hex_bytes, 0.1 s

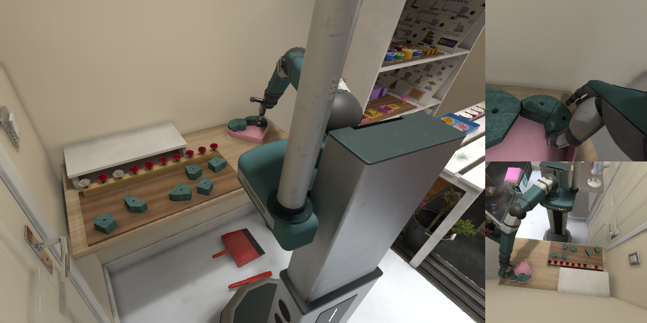R 133 688 1267, -17 98 4, 14 -1 99, 47, tips 15 5 124, 15 90 126, 6 43 73. Base. Camera 734, 3 61 79, 100 -6 0

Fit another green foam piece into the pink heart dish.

8078017D5800800800822800800800800800800800800800800800800
